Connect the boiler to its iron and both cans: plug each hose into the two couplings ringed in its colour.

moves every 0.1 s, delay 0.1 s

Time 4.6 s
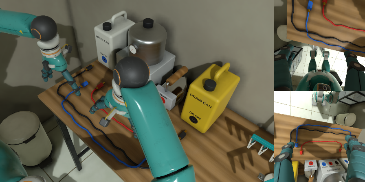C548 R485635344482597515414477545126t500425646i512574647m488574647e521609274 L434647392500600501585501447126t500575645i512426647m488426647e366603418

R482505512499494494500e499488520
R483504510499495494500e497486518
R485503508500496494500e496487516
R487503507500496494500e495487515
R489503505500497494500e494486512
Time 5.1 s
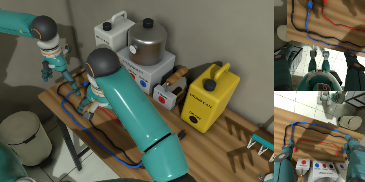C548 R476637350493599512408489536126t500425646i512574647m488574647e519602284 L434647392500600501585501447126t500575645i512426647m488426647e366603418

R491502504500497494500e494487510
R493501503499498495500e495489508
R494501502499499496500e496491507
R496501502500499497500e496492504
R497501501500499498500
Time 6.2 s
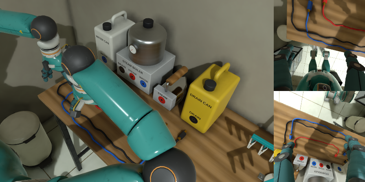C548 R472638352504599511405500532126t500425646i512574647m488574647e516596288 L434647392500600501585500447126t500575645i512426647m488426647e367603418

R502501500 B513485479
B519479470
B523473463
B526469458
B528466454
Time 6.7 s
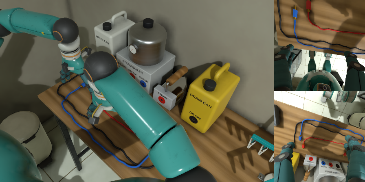C548 R494638343506599511410500543126t500425646i512574647m488574647e530596274 L462647387500600500578500437126t500575645i512426647m488426647e398603421

B529465452
B528465452
B527467454
B524470459
B521475465
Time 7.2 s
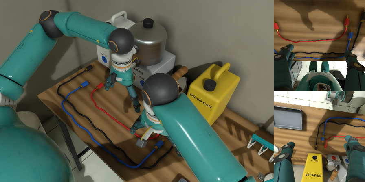C548 R522639326507599510418500557126t500425646i512574647m488574647e548596251 L497647375500600501567501425126t500575645i512426647m488426647e443603419

B517481473
B512487481
B506493490
hold
hold
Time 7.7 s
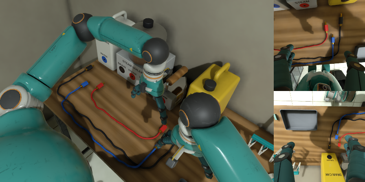C548 R535639317507599509422500563126t500425646i512574647m488574647e553596242 L514647368500600501561501421126t500575645i512426647m488426647e459603416

hold
hold
hold
hold
hold
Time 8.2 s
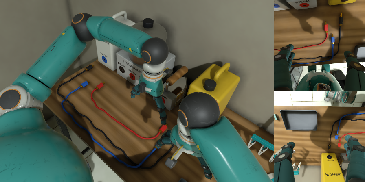C548 R534639317508599509422500563126t500425646i512574647m488574647e553596242 L513647368500600501561501421126t500575645i512426647m488426647e459603416

R500502502t500505500i500495500m500495500 L497501504500495500500
R500504505t500512500i500488500m500488500 L494503508500488500500
R499505508 L489505512499480500500
R499506511t500510499i500489499m500489499 L486507516498474500500
R499509514t500507499i500489499m500489499 L483508520499470500500
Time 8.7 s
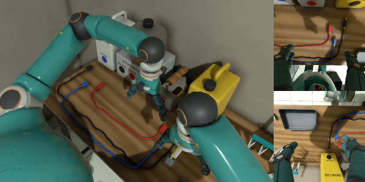C548 R534640319508599509422500563109t500436646i512562647m488562647e554595245 L510649372500600500577500436126t500575645i512426647m488426647e453603420

R499511516t500506500i500489500m500489500 L482509522499467501500
R498512518t500506500i500488500m500488500 L482509522498466501500e471499514
R498513520t500506500i500487497m500487497 L482508521498466500500
R498514521t500507500i500488494m500488494 L481508521499466500500
R498515522t500508500i500487488m500487488 L481509522499466500500
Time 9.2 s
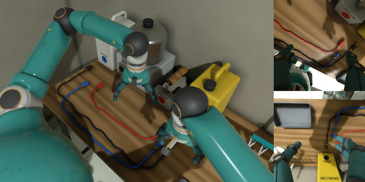C548 R533647330508599509422500563079t500446645i512542644m488542644e556595256 L499654384501600497600499500126t500575645i512426647m488426647e437603428

R498515522t500509499i500488486m500488486 L482509522499466500500
R498515522t500509496i500489490m500489490 L482508521499466500500
R498515522t500510492i500490495m500490495 L482508521499466500500
R498515522t500510489i500492499m500492499 L482509522499466500500t500496500i500504500m500504500e469500504
R499515522t500512487 L481509522499466500500t500488500i500512500m500512500
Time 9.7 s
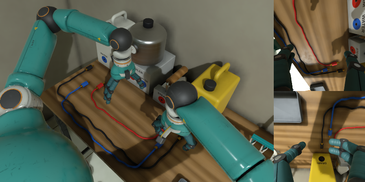C548 R532655341508599509422500563051t500459640i512527631m488527631e558597269 L489659395504600497583499555126t500575645i512426647m488426647e420605432

R498515522t500510491e499502522 L481508521499467499500t500488500i500512500m500512500
R498514522t500508495 L482508521499467499500t500490500i500511500m500511500
R498514522t500506499 L481508522499466499500t500493500i500511500m500511500
R499515522t500506500 L482509521500466499500t500494500i500511500m500511500
R498515522 L482509521500466499500t500494500i500511500m500511500
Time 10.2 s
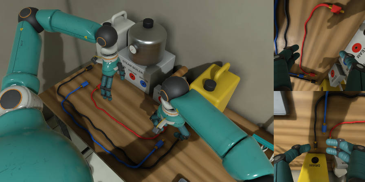C548 R531663353508599509422500563033t500473629i512523631m488523631e557600281 L479663406508600498533499594100t500560646i512443647m488443647e404608432

R498515522 L482509521500467499500t500494500i500511500m500511500
R498515521 L481508521500467499500t500493499i500511495m500511495
R498514521 L481509521500466499500t500492499i500511491m500511491
R499514520501501500500 L482509521500466499500t500492500i500513485m500513485
R499515515 L482509521500466499500t500491497i500511488m500511488
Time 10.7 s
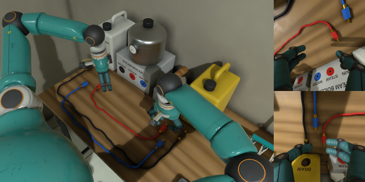C548 R530671365508599509422500563030t500476630i512523631m488523631e555604293 L469668418509599504470499595072t500550645i512461641m488461641e390611430

R499515510 L482509520500467499500t500491493i500511492m500511492
R499514505 L483512518500470499500t500491490i500510497m500510497
R500512502 L486516516500474499500t500488487
R501509500 L492518510501484500500t500489490
R500506500 L497516504t500491494
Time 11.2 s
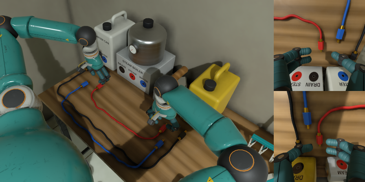C548 R529679369508599509423500564030t500476630i512523631m488523631e555608296 L460676428507599509423500564039t500532632i512476631m488476631e382614428

R500503500 L500510500t500494498
L500503500500500500500t500495500
Lt500502501i500502499m500502499
L500500500t500497500i500501500m500501500
R500501500 L500501500
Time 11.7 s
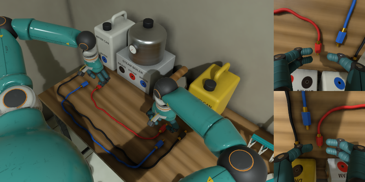C548 R529680369508599509423500564030t500476630i512523631m488523631e556608296 L460679428507599510423500564033t500528630i512478630m488478630e382614428

R500505500 L500505499t500496499
R500511500 L500511498
R500516500 L500516497500501500500
R500518500 L499519497
R499515500 L499516497
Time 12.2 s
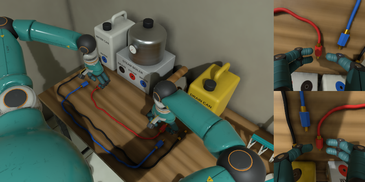C548 R529685369507599509423500564030t500476630i512523631m488523631e556611297 L460684427507599509423499564029t500524629i512478631m488478631e383615429

R499512500 L499512498
R500509500 L500509499
R500507500t500502500i500495500m500495500 L500508499t500497500i500504500m500504500
R500505500t500503500 L500506499t500496500i500505500m500505500
R500504500t500503500i500495500m500494500 L499504500500501500500t500496500m500505500
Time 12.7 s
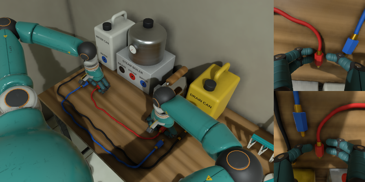C548 R529690369507599510423500564027t500477630i512521631m488521631e557614298 L460690426508599509423500564026t500523629i512479630m488479631e384616429

Rt500504500i500495501m500494500 L499503501t500496500i500504501m500505500
R501502499i500496501m500494500 L499502501500500500500t500497500i500504501m500505500
Rt500503500i500496501m500494500 L499501501t500497500m500505500
Rt500498500i500496501m500500499 Lt500502500i500504501m500500499
Ri500496501 L500501500i500504501m500499499
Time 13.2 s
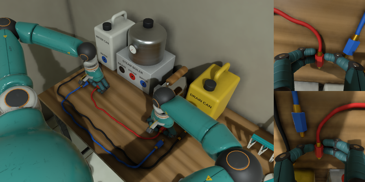C548 R529691369507599510423499564017t500481630i512515630m488515632e557614298 L460690426508599509424500565017t500519630i512485630m488484632e383616429

R500501500i500496501 Li500504501
Ri500496501 Li500504501
Ri500496501 Li500504501
Ri500495500 Li500504501
Ri500495500 Lt500495499i500501500m500502499
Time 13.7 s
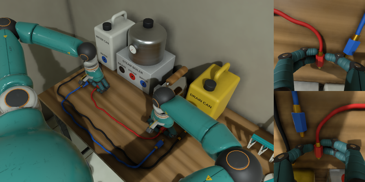C548 R529691369507599510423500564018t500478630i512509630m488516630e557614298 L460690426508599509424500565018t500521629i512490630m488483630e383616429

Rt500506498i500499499m500498499 Lt500489495i500504497m500507497
Rt500513495i500495497m500493497 Lt500484492i500509495m500511495
Rt500518490i500491493m500488494 L499500501t500482489i500513492m500514493
R500496500t500522486i500485490m500484491 L499494500t500480487i500516491m500517491
R500489500t500522485i500483489m500483490 L501487500t500479487
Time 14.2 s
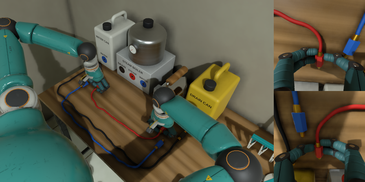C548 R529691369507599509423500564013t500482629i512509630m488514630e557614298 L460690426508599509424500565012t500517628i512490629m488485630e383616429

R499481502 L504479499i500517491m500517491
R497478505500501500500t500521486 L508476498i500517490
R491483514500502500500i500482489m500482490 L520481495500501500500t500479486i500518489m500518490
R485491524500502500500 L533489493500502500500
R481498531499503500500 L541494492500502501500
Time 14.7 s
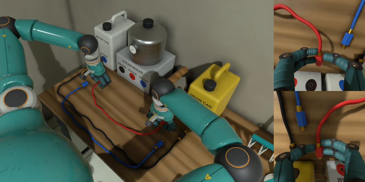C548 R525682375508599509424500565012t500483629i512509630m488514630e553610303 L468679424508599509425500566011t500515629i512490631m488485630e391614432

R480502533500504500500 L543495491500502500500
R486504530500503500500 L539497494e540498506
R494504526500502500500 L532500499500501500500e533498503
R501504518 L522502505
R505504511 L512504508
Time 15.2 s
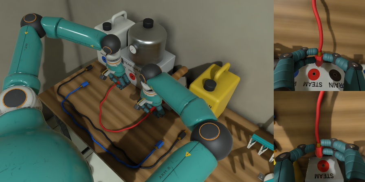C548 R519684390508599508427501569012t500483629i512509630m488514630e544613317 L487678423507599509427499568011t500515629i512490631m488485630e411614435

R505502505 L505502505
hold
L500500500
hold
R501500501501500499500 L500500501500500499500
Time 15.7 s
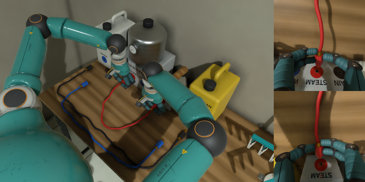C548 R521684391508599508427500568012t500483629i512509630m488514630e544614317 L488679424508599509427499568011t500515629i512490631m488485630e412615435

R503499505502501498500 L503500502501500498500
R506499509503501497500 L506500503503500497500
R508500510503501497500 L508501504503500497500
R508500508 L508501505502500498500
R507499507 L507500506502500499500
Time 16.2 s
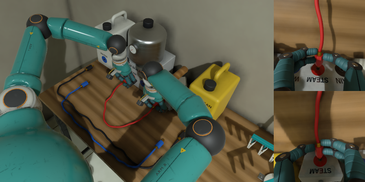C548 R524684395512599512428500569012t500483629i512509630m488514630e543614319 L492679427512598513427500568011t500515629i512490631m488485630e413615435

R507500507 L506500506
R507500508 L506500507
R508499508 L507500507
R510500509 L509500509
R510500510t500522485i500481489 L509501509
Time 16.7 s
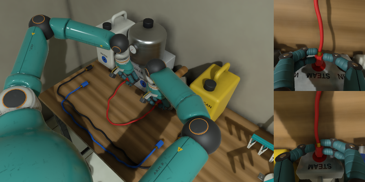C548 R526684398512599511428501569011t500483629i512509630m488513629e541616320 L494679429512598513427499568011t500515629i512489631m488485630e415616435

R512499512 L510500510
R514500512 L511500512
R512500510 L511500512
hold
hold
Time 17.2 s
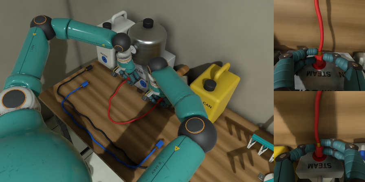C548 R528684400512599512428501569011t500483629i512509630m488513630e540617322 L495679430511598513427499569011t500515629i512490631m488485630e416616435

hold
R509500508
R511500510
R512500512
R511500511
hold
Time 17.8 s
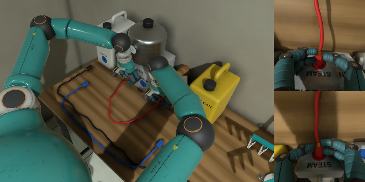C548 R528684401512599511428501569011t500483629i512509631m488513630e539617323 L495679430512598514427499568011t500515629i512490631m488485630e416616435

hold
hold
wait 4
R510499505 L506500506
R507499502 L503501504
R504499500 L501501501
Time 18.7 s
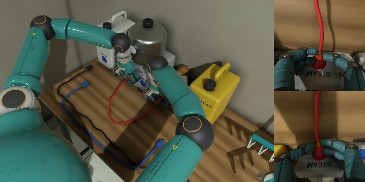C548 R528684401512599512428501569011t500483629i512509631m488513630e540617322 L495679430512598514427499568011t500515629i512490631m488485630e416616436

R501499498 L499500499
R500499498
hold
hold
Rt500521487i500483489m500483491 L500501499t500481488i500517490m500517491
Rt500511493i500494495m500493496 Lt500491494i500506495m500508495
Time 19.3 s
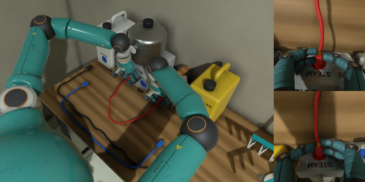C548 R528684401512598512428500569011t500483630i512509631m488514630e541616322 L495679430512598514427500568011t500515629i512490631m488485630e415616436

Rt500499499i500507499m500503500 Lt500502500i500494499m500498499
Rt500495500i500512499m500507500 L499501499t500507501i500490500m500494500
Rt500494500i500512499m500507500 Lt500507502i500489500m500493501
Rt500494501m500507500 Lt500506501m500493501
Rt500498500i500504500m500503500 Lt500502500i500497500m500497500
Ri500500501
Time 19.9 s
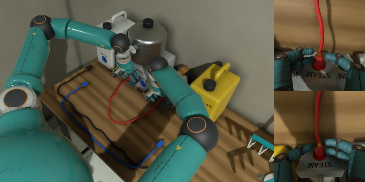C548 R528684400512599512428500569028t500477630i512522630m488522630e541616321 L494679429512598514427500568028t500523630i512479630m488478631e415616435

R499498499t500499500i500501501 L499496499t500501500i500499500
R497493498t500499500 L497489497m500499500
R497486494i500501500 L490484498
R498481488 L479483504499500500500
R503484479 L468487512
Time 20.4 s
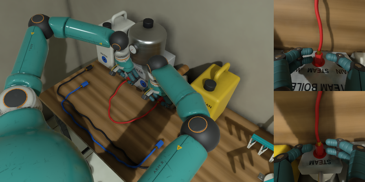C548 R527678397512598512428500569029t500476629i512523631m488522630e542613319 L490674430512598513427500568030t500524630i512478630m488477630e410614435

R512491471499499501500e518488473 L461494520499501501500
R518495466 L458500526499501502500
R520497464499499501500 L457501527498500502500
R521498463498500502500 L457501527
R521498463 L457501527499500501500
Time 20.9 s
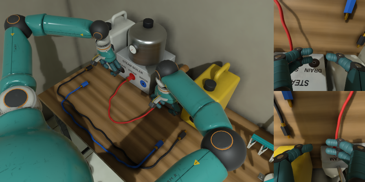C548 R535675381511599512427500568029t500476629i512523631m488522630e553608302 L469672441511599511427500569030t500524630i512477630m488477630e387614430

R520498464498499501500 L457502527499501502500
R519498465 L457501527499500502500
R517502470499500501500 L460504525499500501500
R513510477499500501500 L466509521499500501500
R508514487 L477513514
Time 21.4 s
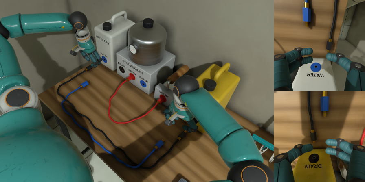C548 R546675363509599510427500568029t500476629i512523631m488522630e560609285 L447674454509599509428501569030t500524630i512477630m488477630e372614422

R504513495 L490515506
R501509499 L498512502
R500504501 L500506500
R499501501
hold
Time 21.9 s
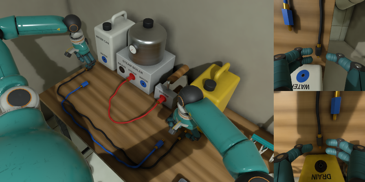C548 R547680361508599509427500568029t500476629i512523631m488522630e561611284 L442679457508599508428500569030t500524630i512477630m488477630e370614421

hold
R500503500 L501503500
R500507500 L501507500500501500500
R500513501 L501513501
R500517501500501500500 L502517501500501501500
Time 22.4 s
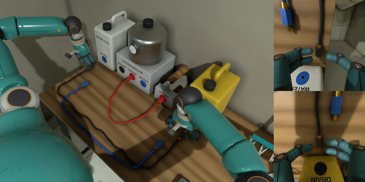C548 R547683361508599509427500568029t500476629i512523631m488522630e561612284 L443682457508599508428500570030t500524630i512477630m488477630e371614422

R500517501 L502517500
R500514501 L501513500500501500500
R500510500 L500510500
R500508500 L500508500
R500506500t500505500i500495500m500495500 L500506500t500494500i500505500m500505500
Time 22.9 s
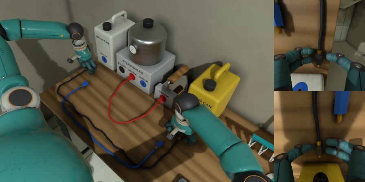C548 R547690361508599509427500569029t500476629i512522630m488522630e562616286 L443689457508599508429500570030t500524630i512478630m488477630e373615423

R500505500 L500504500
Rt500505500 L500504500
R501502499t500503500i500496501m500495500 L499503501t500497500i500504501m500505500
Rt500502500i500496501m500495500 L499502501i500504501m500505500
Rt500497500i500496501m500501500 L499501500t500503500m500499500
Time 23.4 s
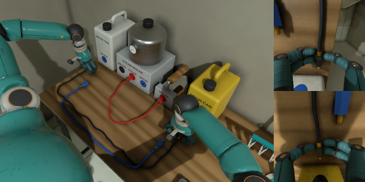C548 R547691361508599509427500569018t500481630i512517630m488516631e562616286 L443690457508599508429500570018t500518630i512483629m488483631e373615423

Rt500497500i500496501m500501500 Li500504501m500499500
Ri500496501 Li500504501
Ri500496501 Li500504501
Ri500496501 Li500504501
R501501500i500496501 Li500504501
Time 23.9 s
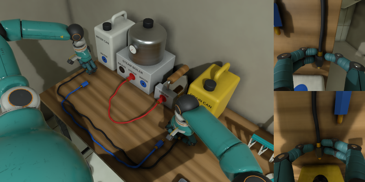C548 R547691361508599509427500569019t500479630i512511630m488517631e562616286 L443690457508599508429500570019t500521629i512489630m488482631e373615423

Ri500496501 Li500504501
Ri500496501 Li500504501
Rt500505498i500499499m500498499 Lt500492497i500503498m500504498
Rt500511495i500495497m500493497 Lt500486494i500506496m500509496
R501500499t500518490i500490493m500488493 L500498501t500480489i500511493m500514493
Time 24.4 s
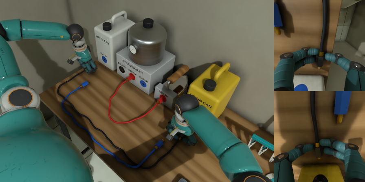C548 R547691361508599509427500569015t500480629i512509630m488516630e562616286 L443690457508599508429500570014t500518629i512491629m488484630e373615423

R500497499t500522487i500484490m500484491 L500490500t500479486i500516490m500517491
R500494500t500521487i500483490m500483491 L502481499t500479486i500517490
R500491500 L505475496m500517491
R500488500 L512475490i500518490
R500486500t500521486i500482489m500483491 L522478482500499500500
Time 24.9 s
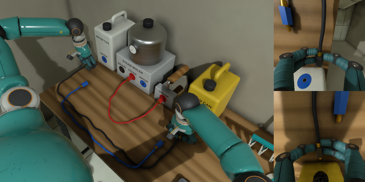C548 R547687361508599509427500568012t500483629i512509630m488515630e562615285 L446680455508599508429500570012t500516628i512490630m488485629e373614423

R500485500i500481489 L530484474
R499485499 L535491469500499500500
R499487499 L536498467500499500500
R500490499499501500500 L535503466500499500500
R503494501t500521486m500482490 L533506469500499499500
